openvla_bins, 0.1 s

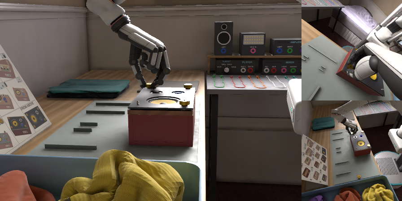R -6 -59 1182, 2 97 24, 99 1 -10, 15, tips 21 49 176, 34 86 178, 8 85 176, -14 60 80, -31 59 73. Base. Camera 347, -2 -97 -23

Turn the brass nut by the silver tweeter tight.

128 128 128 128 168 137 0 128 127 128 128 128 128 128 128 128 128 128 128 128 128 128 128 128 128
